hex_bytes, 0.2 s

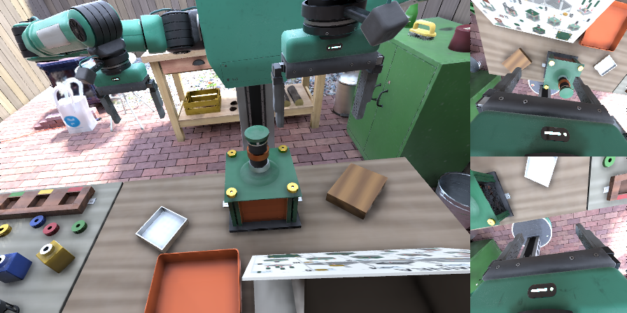R -283 280 516, 0 100 0, -100 0 -1, 110. L 107 204 317, 0 100 0, -100 0 -1, 110. Base. Camera 1392, -8 65 75, 99 12 0

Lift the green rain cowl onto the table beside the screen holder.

8048058038008008000008058058028008008000009636E27F1
